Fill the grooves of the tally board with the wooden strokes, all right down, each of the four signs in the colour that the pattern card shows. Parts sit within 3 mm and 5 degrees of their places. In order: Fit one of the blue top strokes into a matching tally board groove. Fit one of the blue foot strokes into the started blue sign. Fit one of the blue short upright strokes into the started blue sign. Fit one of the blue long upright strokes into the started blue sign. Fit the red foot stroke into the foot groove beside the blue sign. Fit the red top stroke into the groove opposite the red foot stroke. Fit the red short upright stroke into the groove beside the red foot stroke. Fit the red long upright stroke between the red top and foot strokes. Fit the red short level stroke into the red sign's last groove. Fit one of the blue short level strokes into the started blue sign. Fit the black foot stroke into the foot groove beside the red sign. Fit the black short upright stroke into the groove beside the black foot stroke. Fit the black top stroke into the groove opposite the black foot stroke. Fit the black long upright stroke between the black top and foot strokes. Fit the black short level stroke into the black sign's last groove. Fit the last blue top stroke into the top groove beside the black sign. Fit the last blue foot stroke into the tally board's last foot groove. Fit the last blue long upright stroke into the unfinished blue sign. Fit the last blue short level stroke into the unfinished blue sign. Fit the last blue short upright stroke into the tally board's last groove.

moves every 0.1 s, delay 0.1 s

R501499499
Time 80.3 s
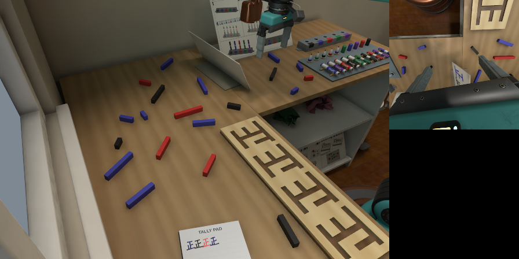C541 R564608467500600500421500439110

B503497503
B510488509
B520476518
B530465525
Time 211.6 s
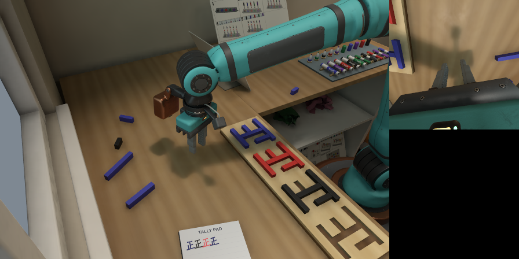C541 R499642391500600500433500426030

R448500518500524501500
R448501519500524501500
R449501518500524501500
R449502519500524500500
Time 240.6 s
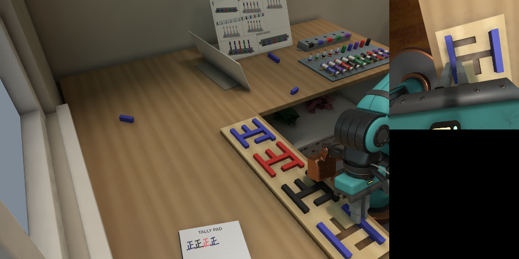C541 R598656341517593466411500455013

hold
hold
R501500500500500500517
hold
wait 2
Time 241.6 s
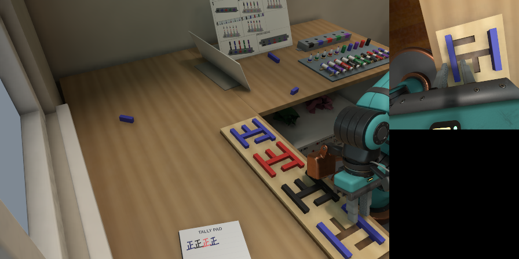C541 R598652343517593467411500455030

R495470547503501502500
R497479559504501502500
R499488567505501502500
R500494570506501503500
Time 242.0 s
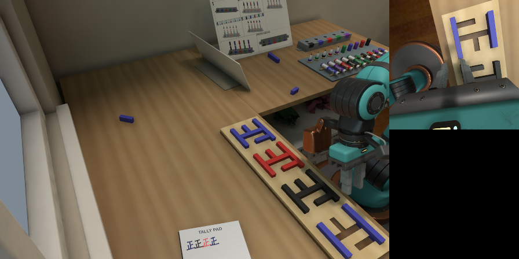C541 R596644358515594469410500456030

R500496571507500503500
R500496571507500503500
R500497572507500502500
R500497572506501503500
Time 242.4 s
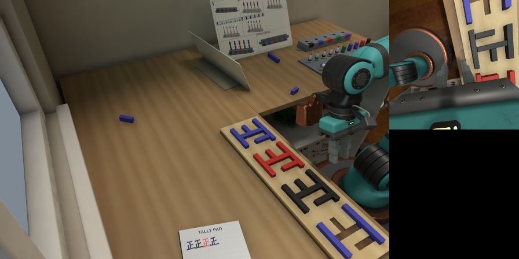C541 R597643382512596474410500457030

R499497572506501503500
R499497572507501503500
R499497571507500502500
R500498571507500502500
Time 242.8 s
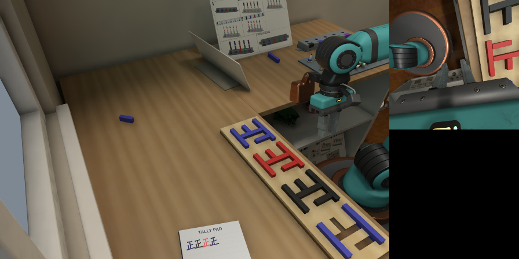C541 R597642406509598480409500458030

R500498572507500502500
R499499572507501503500
R499499572507501503500
R499499572507501503500
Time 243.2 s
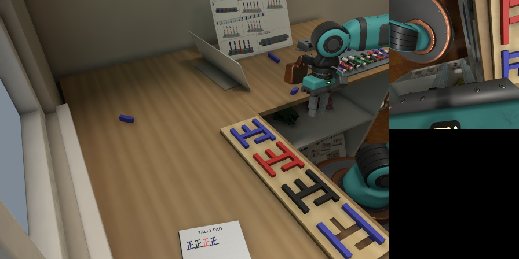C541 R597641433506599487409500458030

R499499572507500502500
R499500572507500502500
R499501572507500502500
R500501572507501503500
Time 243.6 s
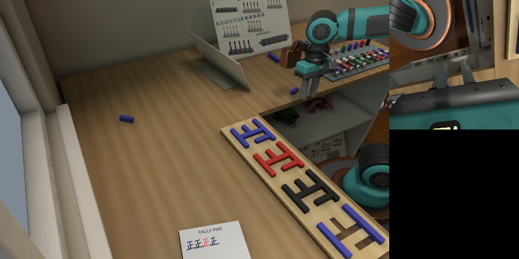C541 R597641456504600493409500459030

R500501572507501503500
R499501572507500503500
R499501573507500502500
R499502573507500502500
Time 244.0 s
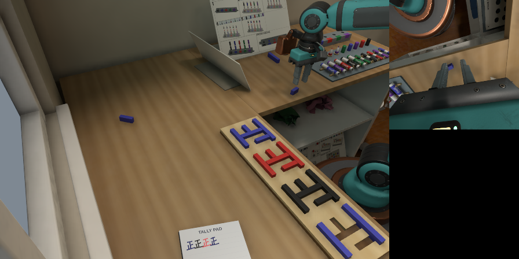C541 R597642480500600499409500459030

R499502573507501502500
R499502572507501503500
R500503572507501503500
R500503572507500503500
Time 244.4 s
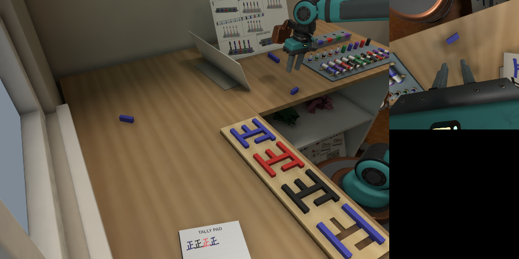C541 R597643501498600505408500460030

R499503572507500503500
R499503572506500503500
R499504572506501502500
R499504572506501502500
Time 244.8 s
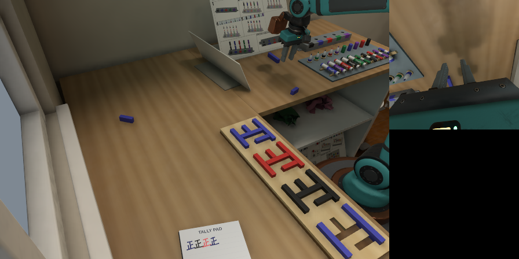C541 R598644525495599512408500461030

R499508567506501502500
R498513558505500502500
R498518544504500502500
R498520529
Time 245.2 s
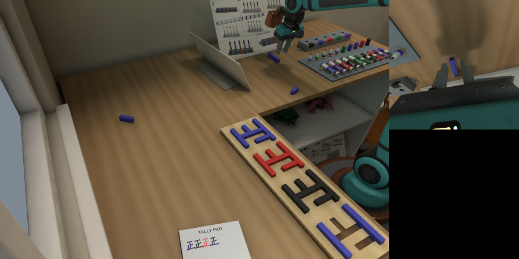C541 R598647546493598517408500461030

R498516516
R499509506
hold
R500500500501500500500
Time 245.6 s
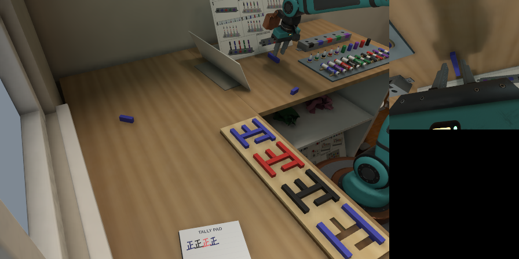C541 R597652552492598518408500461030

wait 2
R500499499
hold
R500499498
R499499498
hold
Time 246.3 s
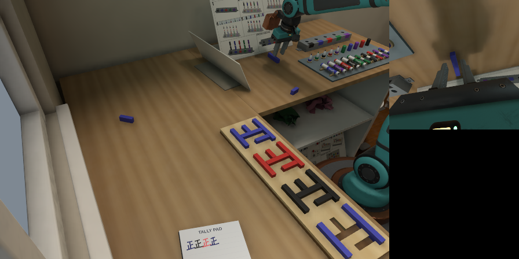C541 R597652552492598519408500461030

hold
hold
R500507501
R500515503
R500519504
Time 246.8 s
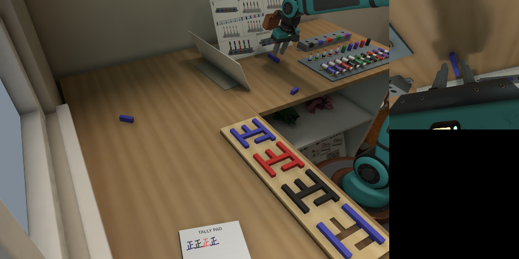C541 R597653552492598519408500461030

R500517503
R500510501
R500504500
hold
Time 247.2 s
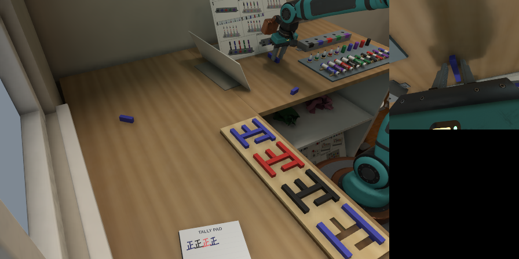C541 R597659553492598519408500461030

hold
R500499499500500500470
hold
hold
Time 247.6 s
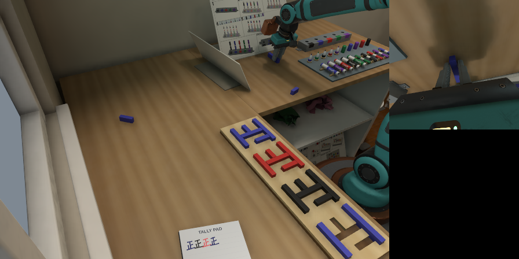C541 R597659554492598519408500461013

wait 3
R501487497
R502475493
R503462480500497500500
R504458465500494500500
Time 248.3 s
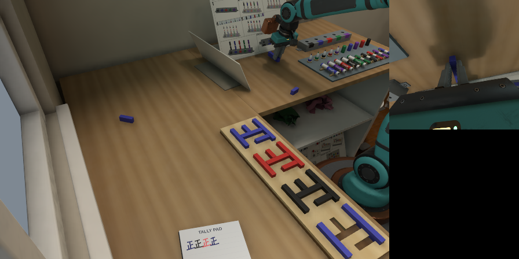C541 R597655553492598519408500461013

R504466448499490499500
R503478436499487499500
R501489429498485498500
R501494426498485498500
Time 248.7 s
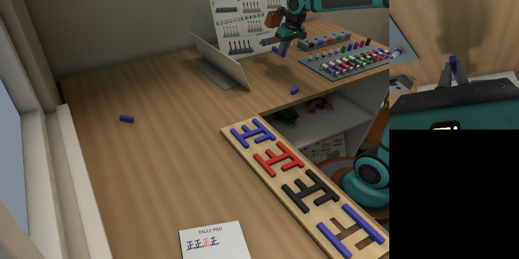C541 R597645536491598518413501451013

R501495425498484498500
R501496425498484499500
R501496425498484499500
R501496425498484499500
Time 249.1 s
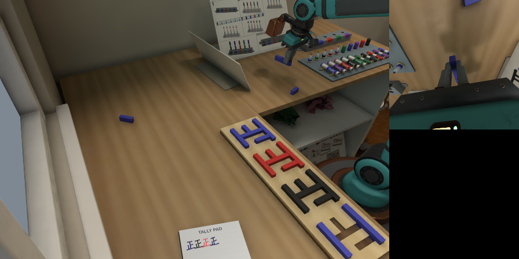C541 R597643511490598515423502436013

R501497425498484499500
R502497425498483500500
R501497425498483500500
R502497425498484500500
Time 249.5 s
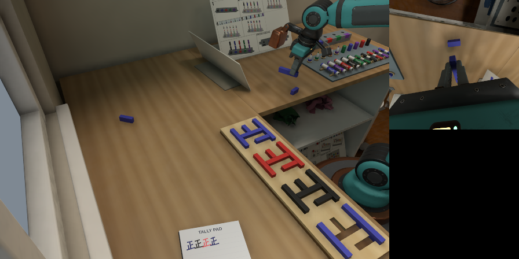C541 R596642487489599512437502423013

R501497425498484500500
R501498425498484500500
R501498426498484500500
R501499428497484500500
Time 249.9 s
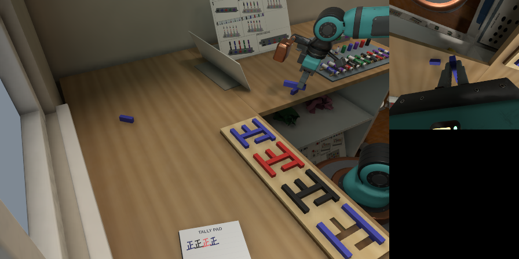C541 R596641462488599509452502412013

R501499430497485500500
R501500432498485500500
R501500433498485500500
R501500434498486501500
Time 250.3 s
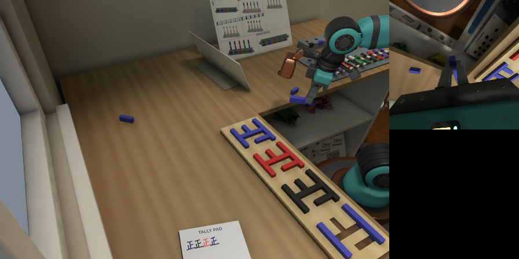C541 R596641442487599506466501406013

R501501435498486501500
R500501435498486501500
R500501434498486500500
R500501433498485500500
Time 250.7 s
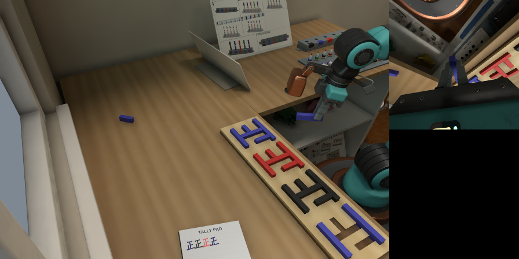C541 R596642420485599503482501402013

R500502432498485500500
R500503429498485501500
R501503427498485501500
R501503425498484501500
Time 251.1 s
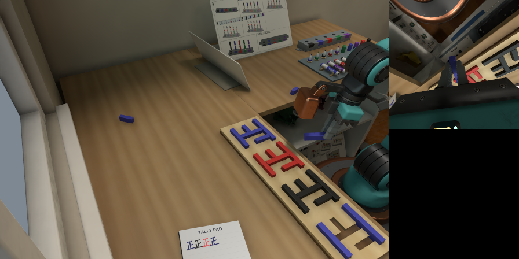C541 R595642398484599500499500400013

R501503424499484501500
R500503423499483501500
R501504423499484501500
R501504424498483501500
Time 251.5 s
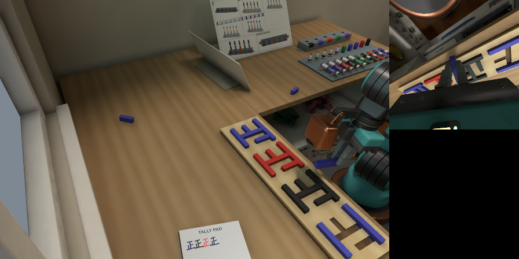C541 R595643371483598497520500402013

R501504424499484502500
R501506429499485502500
R500509436499487502500
R499513451499490501500
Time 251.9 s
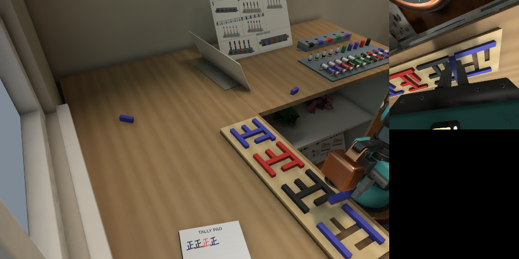C541 R594645350482598494535501406013

R498514467499493501500
R499512482
hold
hold
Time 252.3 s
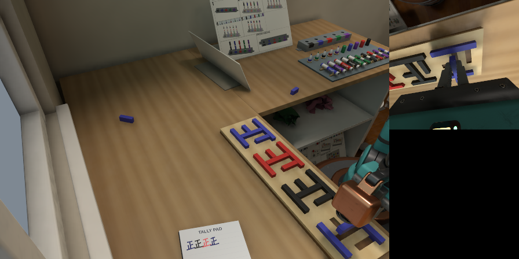C541 R593649337482598492544501410013

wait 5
R501499501
hold
hold
hold
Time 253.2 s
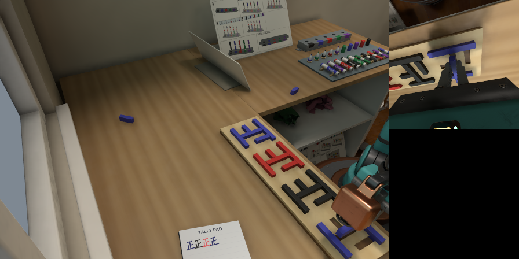C541 R593650336481598491544500410013

R502501500
R502504500
R502509500
R501514500
R501515500
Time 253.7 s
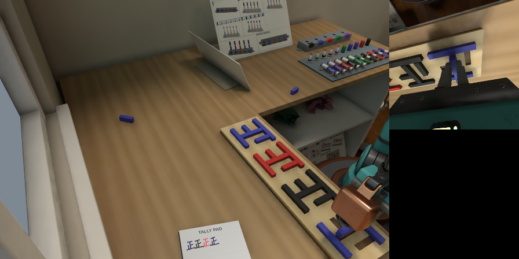C541 R594651336482598491544500410013

R501514500
R501509500
hold
hold
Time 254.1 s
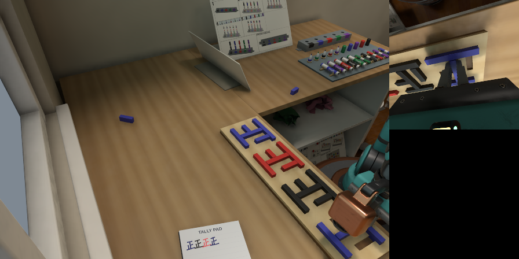C541 R594656336482598491544500410013

hold
R501500500500500500517
hold
hold
hold
